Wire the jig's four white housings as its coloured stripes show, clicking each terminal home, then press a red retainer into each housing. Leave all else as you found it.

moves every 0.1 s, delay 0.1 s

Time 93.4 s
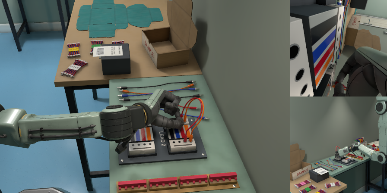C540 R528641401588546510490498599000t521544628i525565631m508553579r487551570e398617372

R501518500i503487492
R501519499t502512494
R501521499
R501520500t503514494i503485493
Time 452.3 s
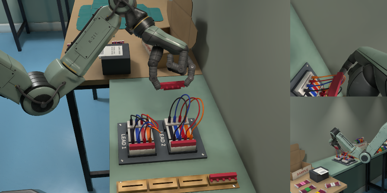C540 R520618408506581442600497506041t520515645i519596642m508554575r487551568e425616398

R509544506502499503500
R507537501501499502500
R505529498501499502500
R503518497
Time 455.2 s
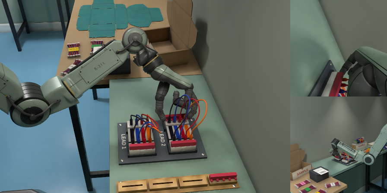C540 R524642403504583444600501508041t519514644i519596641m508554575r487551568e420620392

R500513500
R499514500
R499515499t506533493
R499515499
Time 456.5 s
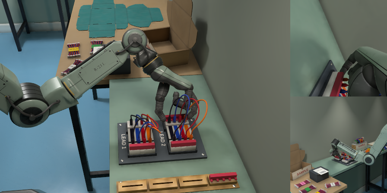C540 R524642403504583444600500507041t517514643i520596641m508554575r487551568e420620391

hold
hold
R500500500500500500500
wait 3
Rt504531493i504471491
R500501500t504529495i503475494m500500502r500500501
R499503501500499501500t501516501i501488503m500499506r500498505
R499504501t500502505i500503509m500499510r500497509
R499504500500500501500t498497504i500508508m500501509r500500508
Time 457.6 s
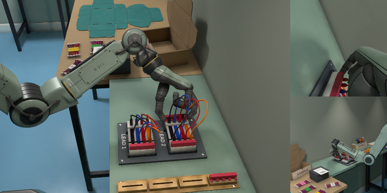C540 R523642404504583444600500508042t517514645i519598645m508553581r487549572e420620392

Rt504495503i501507505m500500507r500499509
R501503498t504493501i500505502m500499505r500500507
Rt503496501i500501501r500499506
Rt502498500
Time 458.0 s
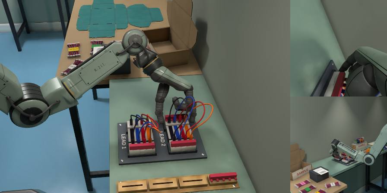C540 R523643403503583444600501508051t520508649i520605650m508553589r487548581e419620391

Rt499500500
hold
R501499500r500500499
hold
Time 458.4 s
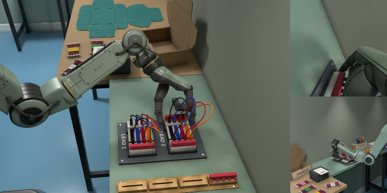C540 R523643403503583444600501508051t519508649i520605650m508552589r487548583e420620391

R500498500r500500498
R500497501
R500495502
R500493504r499500499
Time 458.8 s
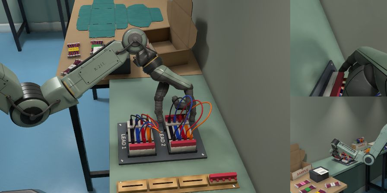C540 R523642404503583444600501508051t519508649i520605650m508552589r487548581e420620392

R500489506
R500485508
R499485508
R499487507r501500500
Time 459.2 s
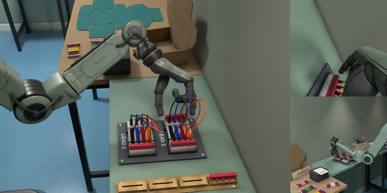C540 R523637406504583444600501508051t519508649i520605650m508552589r486548580e421619393

R500491505
R500496502
hold
hold
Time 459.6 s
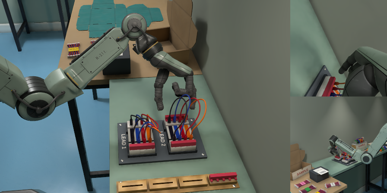C540 R523634408503583444600501508051t519508649i520605650m508552589r487548580e423618395

R501493500499499501500t500503500i500501499
R503485502498496502500t501505497i500497499
R509478504498491504500t501508491i500494494
R514473505499487505500t502511484i501490489
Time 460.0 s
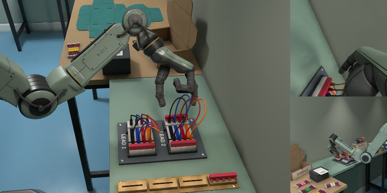C540 R525628409505581442599505515044t520513646i520601649m508552589r487548580e426615396

R517474505501484505500t502509483i502490484
R517478505502483505500t501508489i502491486
R516481501502483505500t501508495i502491492
R515484495502483505500t500510499i501491497
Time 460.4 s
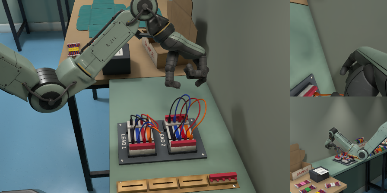C540 R533617411513583446591512539026t522525629i522588631m508552589r487548580e435610396

R512488486502483504500t500509499i501490499
R510492478502483504500t500505499
R507496469502483505500t501503500i501495500
R505499461502484505500t500505500i500495500
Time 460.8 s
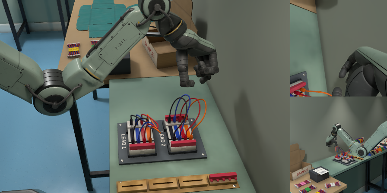C540 R537614404520585451579516560013t522533629i523579630m508552589r487548580e439609391

R502503455503485504500t500497499i500497499
R500506452503486504500t500504497i501491496m500500497r500500497
R500508452502485504500t500499500i500499500m499500500r499500500
R502510454502485504500t500502501m500500501r500500501
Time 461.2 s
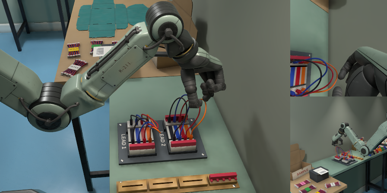C540 R539616382526588461558518579006t522536627i524571628m508552588r487548578e442609373

R504512457503485504500t500502501
R505513461503484503500t501505498i501495498m500500499r500500499
R507516467504483503500t500501500i500501500m500501500r500500499
R509517473504483503500t500500501i500501501
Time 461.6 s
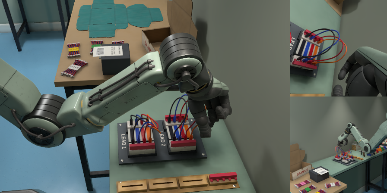C540 R541621367529591470539517591004t523539627i524572629m508552589r487548579e444608364

R510518479504483502500m500500501r500500501
R511519483505484502500
R511519486506485503500
R510519487506485503500
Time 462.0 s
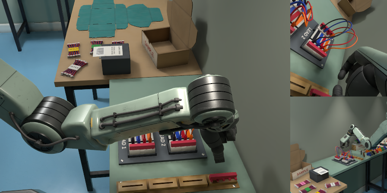C540 R546630358531594485513511598006t523538629i524574631m508552590r487548580e449602354

R508519490505487502500
R506518492506489502500
R504516495506491503500
R503512496504495502500
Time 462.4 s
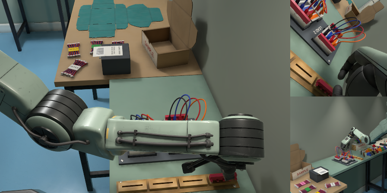C540 R549639355528596502492501600006t523538629i524574631m508552590r486548580e458589347

R501508498502497501500
hold
R500500500500500500500
hold
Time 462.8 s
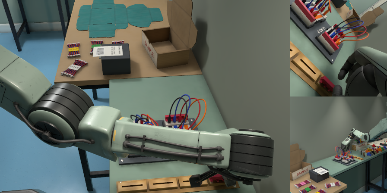C540 R549641354527596504489499599006t523538629i524574631m508552590r486548580e460586345

R500500500
R500501501
R501504501499500500500
R502506501498501500500
R502507501498501500500
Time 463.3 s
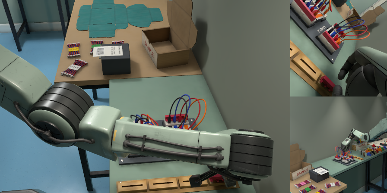C540 R550642354527596503489500599006t523538629i524574631m508552590r486548580e460586346

R502508501498501500500
R502508501
R502507500
R502505500
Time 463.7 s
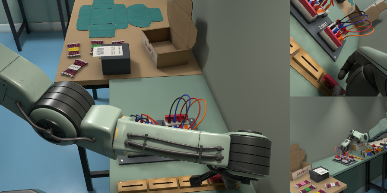C540 R551646355527596501491502600006t523538629i524574631m508552590r486548580e460585347

R501503500
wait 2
Rt500502500i500499500
Rt500505500i501495500
Rt500506500
